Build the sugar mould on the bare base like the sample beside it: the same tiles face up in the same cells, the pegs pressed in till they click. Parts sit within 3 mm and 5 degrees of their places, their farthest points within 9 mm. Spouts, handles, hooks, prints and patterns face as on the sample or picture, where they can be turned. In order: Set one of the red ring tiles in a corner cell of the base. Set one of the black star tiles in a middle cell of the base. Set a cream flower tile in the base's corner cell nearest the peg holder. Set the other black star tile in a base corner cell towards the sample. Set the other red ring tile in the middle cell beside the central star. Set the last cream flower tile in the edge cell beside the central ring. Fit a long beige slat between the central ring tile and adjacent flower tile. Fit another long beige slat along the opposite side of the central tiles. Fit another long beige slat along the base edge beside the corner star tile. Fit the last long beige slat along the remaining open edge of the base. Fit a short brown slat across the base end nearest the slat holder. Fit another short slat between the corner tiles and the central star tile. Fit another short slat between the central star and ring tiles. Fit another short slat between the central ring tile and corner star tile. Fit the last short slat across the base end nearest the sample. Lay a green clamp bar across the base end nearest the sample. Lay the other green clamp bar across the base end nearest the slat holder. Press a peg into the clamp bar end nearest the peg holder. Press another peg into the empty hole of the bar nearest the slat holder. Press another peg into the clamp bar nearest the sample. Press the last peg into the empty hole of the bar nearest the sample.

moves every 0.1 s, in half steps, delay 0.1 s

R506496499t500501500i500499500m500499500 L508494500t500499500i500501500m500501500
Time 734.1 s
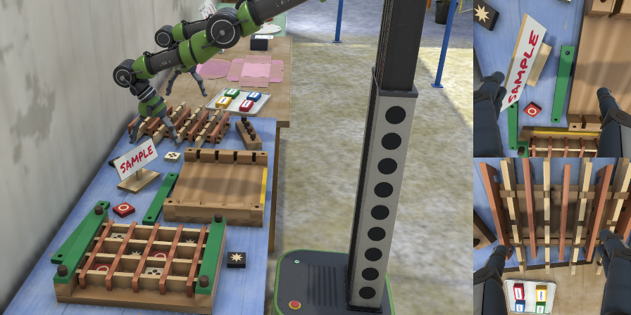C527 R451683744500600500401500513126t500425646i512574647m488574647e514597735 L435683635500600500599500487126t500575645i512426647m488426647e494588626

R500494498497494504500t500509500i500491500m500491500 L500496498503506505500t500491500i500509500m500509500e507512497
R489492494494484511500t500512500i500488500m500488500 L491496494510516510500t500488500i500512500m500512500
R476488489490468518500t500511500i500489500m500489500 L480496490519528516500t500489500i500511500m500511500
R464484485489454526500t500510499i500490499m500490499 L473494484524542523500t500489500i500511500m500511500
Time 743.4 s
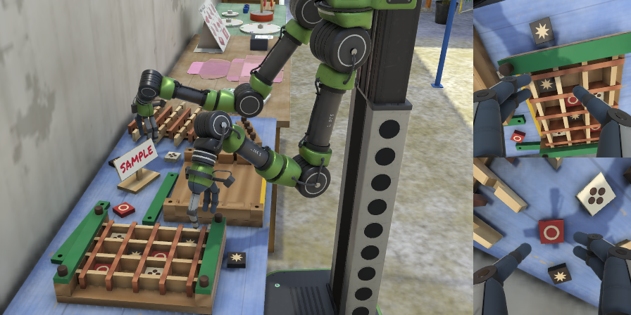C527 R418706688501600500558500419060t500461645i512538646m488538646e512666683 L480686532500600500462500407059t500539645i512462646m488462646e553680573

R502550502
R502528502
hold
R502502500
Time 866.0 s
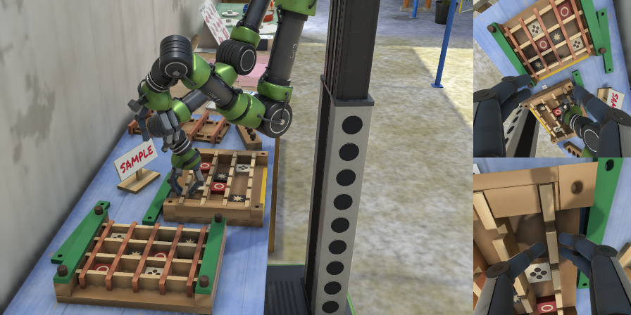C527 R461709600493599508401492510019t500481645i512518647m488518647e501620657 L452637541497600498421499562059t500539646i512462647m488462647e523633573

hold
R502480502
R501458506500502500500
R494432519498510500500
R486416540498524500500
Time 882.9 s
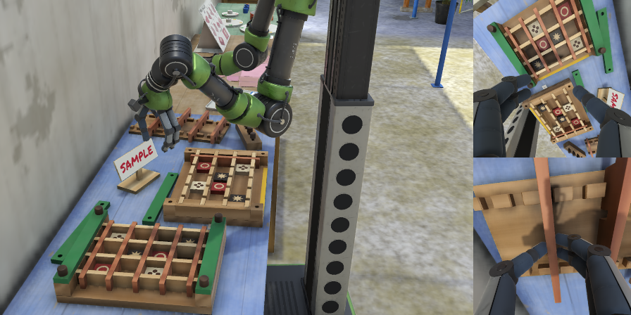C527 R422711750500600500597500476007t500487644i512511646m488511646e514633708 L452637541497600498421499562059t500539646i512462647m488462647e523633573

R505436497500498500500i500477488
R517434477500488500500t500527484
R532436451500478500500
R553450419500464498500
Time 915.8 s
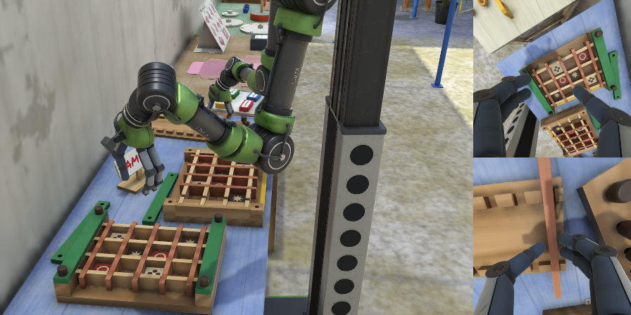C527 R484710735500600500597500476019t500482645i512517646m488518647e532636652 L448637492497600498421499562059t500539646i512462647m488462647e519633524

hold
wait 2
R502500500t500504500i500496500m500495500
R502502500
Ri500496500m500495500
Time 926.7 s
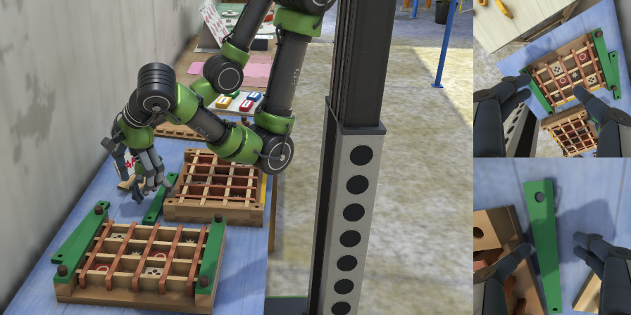C527 R436715595500600501401500515060t500461645i512538646m488538647e491624629 L448637492497600498421499562059t500539646i512462647m488462647e519633524

R502526502
R502518502
hold
hold
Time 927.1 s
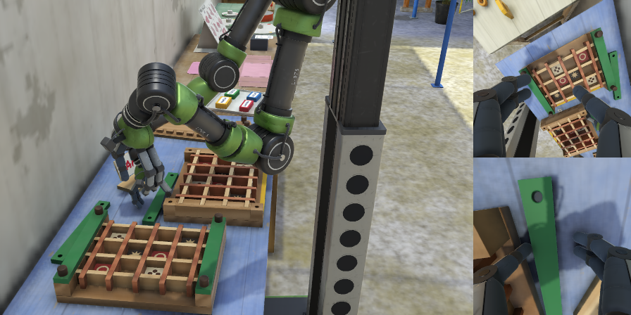C527 R436719595500600500401500515058t500463645i512538646m488538647e488622628 L448637492497600498421499562059t500539646i512462647m488462647e519633524

Rt500497500
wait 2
R500502502500504500500t500496501
R493502503500508500500
R487502504502512500500t500495501
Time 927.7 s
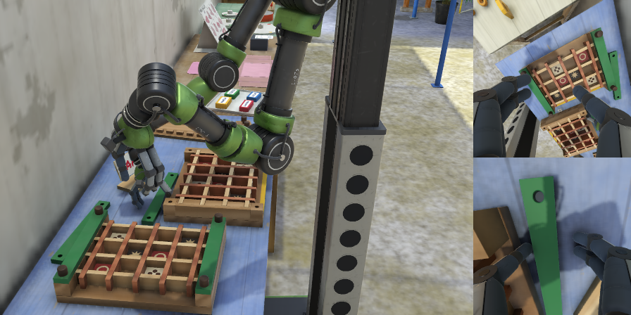C527 R435719595500600500401500515058t500463645i512538646m488538647e488622628 L449637492497600498421499562059t500539646i512462647m488462647e519633524

R483500505502514502500
R483500505500514502500t500501500
R485500505500512502500
R489498504t500503499
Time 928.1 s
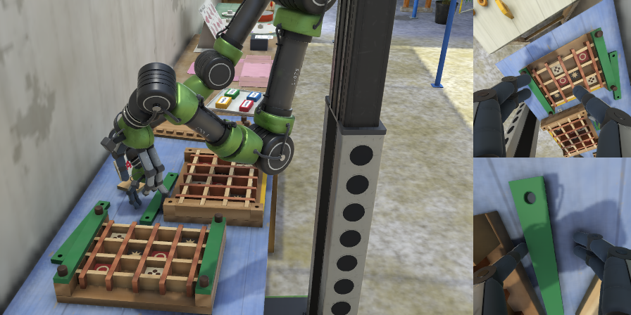C527 R433720596500600500403500523063t500458646i512538646m488538647e485620628 L449637492497600498421499562059t500539646i512462647m488462647e519633524

Rt500503499
R506498501500498500500
R510498500500496500500
R512498500
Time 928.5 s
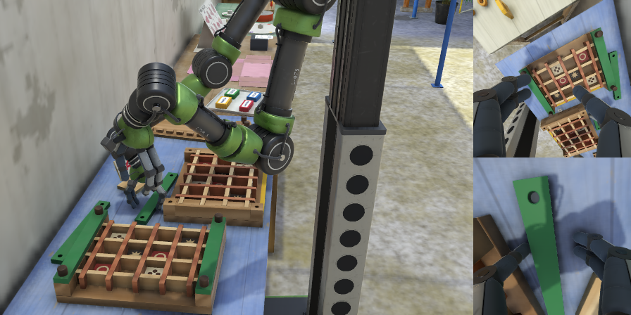C527 R431720596500600500403500526060t500461645i512538646m488538647e483619628 L448637492497600498421499562059t500539646i512462647m488462647e519633524

Rt500499500
R504498503500498500500
hold
hold
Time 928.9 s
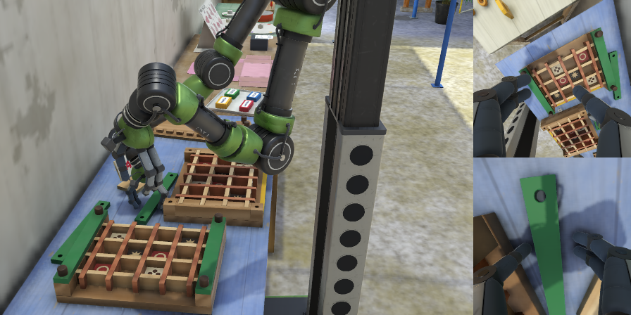C527 R433720596500600501403500524060t500461645i512538646m488538647e485620628 L449637492497600498421499562059t500539646i512462647m488462647e519633524

R507500514t500504500i500496500m500496500
R515500527t500505500i500495500m500495500
R519500538m500495500
R520498543t500503500i500498500m500498500
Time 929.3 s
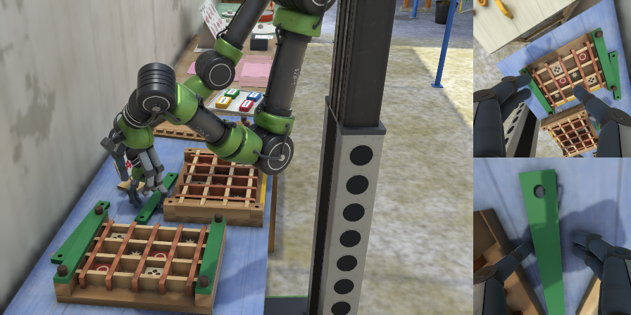C527 R433720598500600501403500524055t500463645i512535646m488536647e486621629 L448637492497600498421499562059t500539646i512462647m488462647e519633524

R518498542t500512498i500491499m500491499
R517498538t500504500i500497500m500496500
R513500527t500512497i500490498m500490498
Rt500495501i500503500m500503500
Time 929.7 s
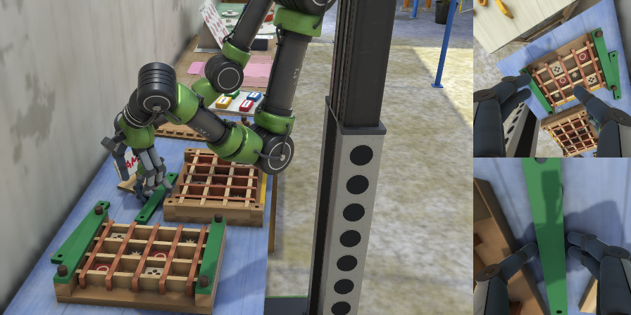C527 R436720605500600500403500524040t500472644i512529646m488529646e493626634 L449637492497600498421499562059t500539646i512462647m488462647e519633524

hold
Rt500492502i500505501m500506501
Rt500497501m500503501
Rt500504500i500497500m500496500
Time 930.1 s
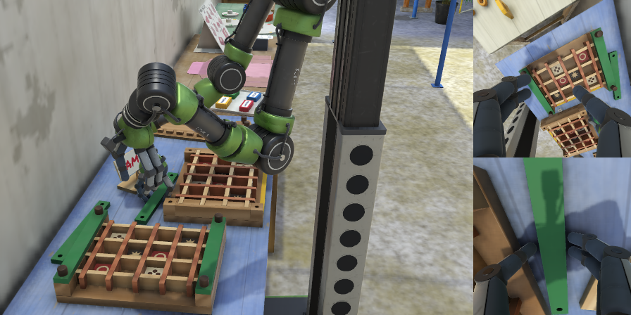C527 R437720606500600500403500524046t500468645i512531646m488531646e494626635 L448637492497600498421499562059t500539646i512462647m488462647e519633524

R502500500t500505500i500496500m500495500
Rt500505500i500496500m500495500
R502502502t500505500i500496500m500495500
R502500502t500505500i500496500m500495500
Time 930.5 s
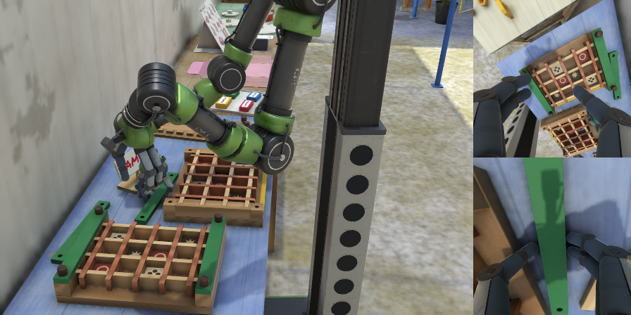C527 R437720606500600501403500523039t500471645i512528646m488528646e494626635 L449637492497600498421499562059t500539646i512462647m488462647e519633524

Rt500505500i500496500m500495500
Rt500501500i500496500m500501500
Rt500506498m500495499
Rt500519493i500487496m500485495
Rt500530486i500478492m500476491
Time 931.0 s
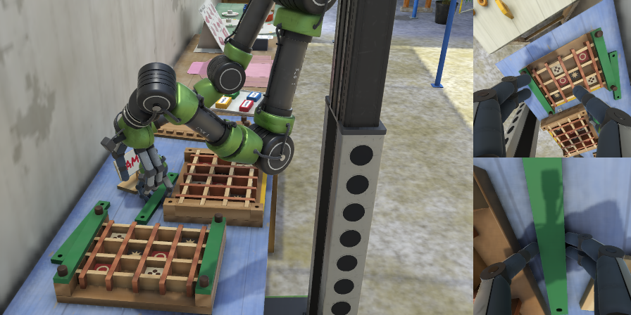C527 R437720606500600501403500523034t500474646i512525647m488525647e494626635 L449637492497600498421499562059t500539646i512462647m488462647e519633524

R502496500t500532484i500475490m500473489
R502482500i500474490
R502464500498500502500t500530486
R504444503496500507500
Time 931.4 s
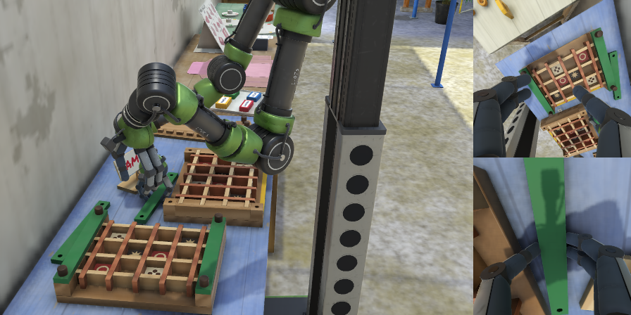C527 R437720606500600501403500523030t500478644i512524646m488525646e494626635 L448637492497600498421499562059t500539646i512462647m488462647e519633524

R505426503493500517500
R505404503488500528500
R507388504484500538500
R507376504481500543500
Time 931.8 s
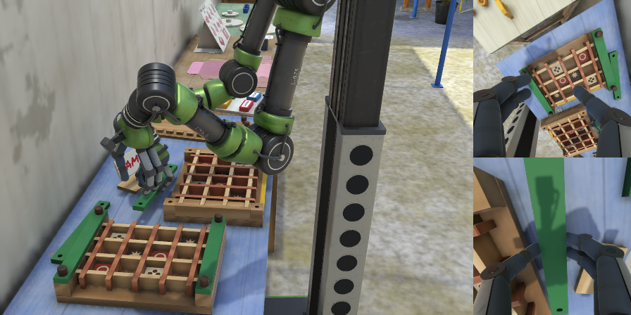C527 R437708606491600496403492524030t500478644i512524646m488524646e505631639 L448637492497600498421499562059t500539646i512462647m488462647e519633524

R507372504481500543500
R505370503482500541500
R508378502482502537500
R520414492482514521500
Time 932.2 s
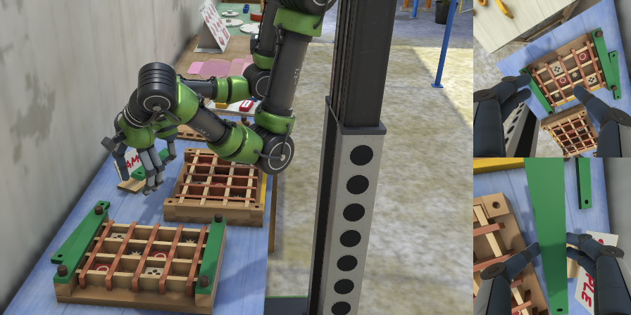C527 R437685606466593486408470526030t500478644i512524646m488524646e522635644 L449637492497600498421499562059t500539646i512462647m488462647e519633524

R536458483480528500500
R550498473481542482500
R558520467481548474500
R560530463482552470500
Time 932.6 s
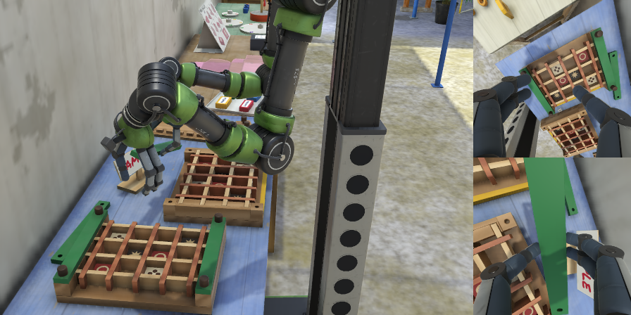C527 R442675603459589481415469542030t500478644i512524646m488524646e531636647 L449637492497600498421499562059t500539646i512462647m488462647e519633524

R562534463484554468500
R562534463486554469500
R562534463490556467500
R562532463494556470500
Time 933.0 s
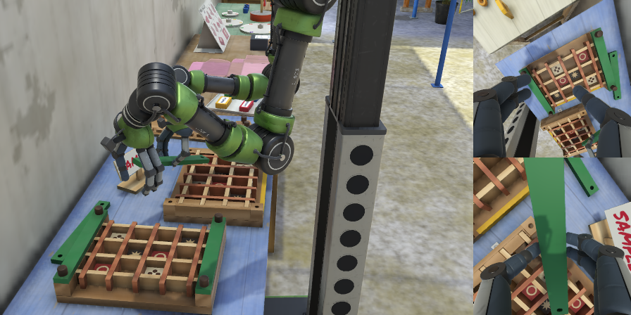C527 R453681597470594484429490570030t500478644i512524646m488524646e537636649 L448637492497600498421499562059t500539646i512462647m488462647e519633524

R562532463496558471500
R562534463497558473500
R562534463501558474500
R562534463503558476500
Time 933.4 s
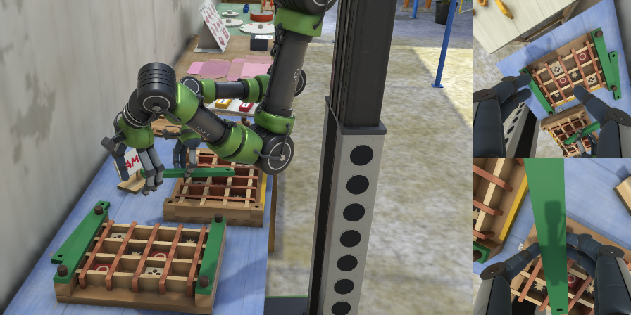C527 R464687590483598490458502591030t500478644i512524646m488524646e542635652 L448637492497600498421499562059t500539646i512462647m488462647e519633524

R562534463507558477500
R560538467508556479500
R551542469509550484500
R537548479509536487500t500529487i500473489m500472489
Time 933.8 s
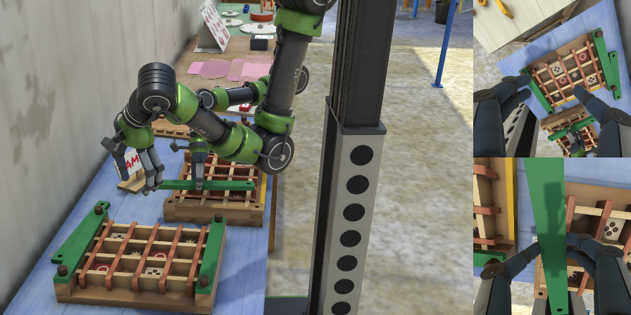C527 R474694583495600497492502600030t500478644i512524646m488524646e544635656 L449637492497600498421499562059t500539646i512462647m488462647e519633524

R523548486508522491500
R511532494
hold
hold
